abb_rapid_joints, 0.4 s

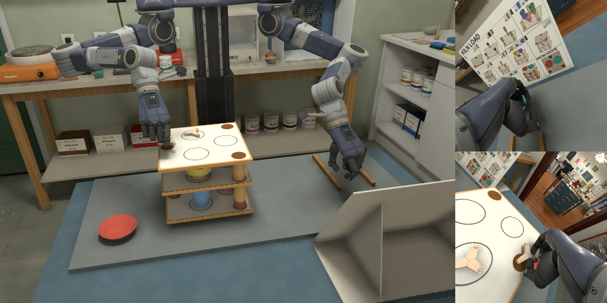R joints 63 79 -88 109 58 -66 37, 502 -221 212, 0 -1 -100, 98 20 0, 2, tips 18 34 106, 18 57 108, 6 45 65, -10 42 58, -22 41 52. L joints 47 67 -91 81 36 -63 59, 605 255 107, 0 0 -100, -96 -26 0, 15, tips 17 -26 106, 17 -68 108, 6 -44 74, -10 -40 66, -22 -39 59. Torso joints 645. Base. Camera 1367 -183 649, -87 14 -48, 17 98 -3
T_ROB_R: MoveAbsJ [63.1,79.1,-87.8,109.1,58.2,-65.7,37.5], vmax, fine, tool0;
T_ROB_R: g_MoveTo 2.4;
T_ROB_R: Set_thumb [17.9,33.6,106.3];
T_ROB_R: Set_index [18.4,57.2,108.2];
T_ROB_R: Set_middle [6.2,44.8,64.7];
T_ROB_R: Set_ring [-9.7,42.0,57.7];
T_ROB_R: Set_little [-21.6,40.7,52.5];
T_ROB_L: MoveAbsJ [47.4,67.2,-91.0,81.2,36.5,-63.4,58.9], vmax, fine, tool0;
T_ROB_L: g_MoveTo 14.6;
T_ROB_L: Set_thumb [17.5,-26.1,106.3];
T_ROB_L: Set_index [17.3,-67.6,107.9];
T_ROB_L: Set_middle [6.4,-43.7,74.0];
T_ROB_L: Set_ring [-10.2,-40.1,65.8];
T_ROB_L: Set_little [-21.7,-39.0,59.2];
Set_torso [644.8];
Set_base [0.0,0.0,0.0];

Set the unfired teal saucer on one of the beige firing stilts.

T_ROB_R: MoveAbsJ [45.0,78.7,-87.7,102.0,48.1,-74.3,58.5], vmax, fine, tool0;
T_ROB_R: g_MoveTo 0.3;
T_ROB_R: Set_thumb [18.2,36.7,104.9];
T_ROB_R: Set_index [19.4,53.4,106.6];
T_ROB_R: Set_middle [6.2,44.9,64.7];
T_ROB_R: Set_ring [-10.1,41.5,58.0];
T_ROB_R: Set_little [-21.3,40.7,52.4];
T_ROB_L: MoveAbsJ [47.8,66.6,-90.0,64.5,41.0,-52.3,49.1], vmax, fine, tool0;
T_ROB_L: g_MoveTo 15.0;
T_ROB_L: Set_thumb [17.5,-25.8,105.9];
T_ROB_L: Set_index [17.5,-68.3,108.1];
T_ROB_L: Set_middle [6.4,-43.7,74.1];
T_ROB_L: Set_ring [-10.3,-39.9,65.1];
T_ROB_L: Set_little [-21.4,-39.1,59.3];
Set_base [0.0,-0.1,0.0];
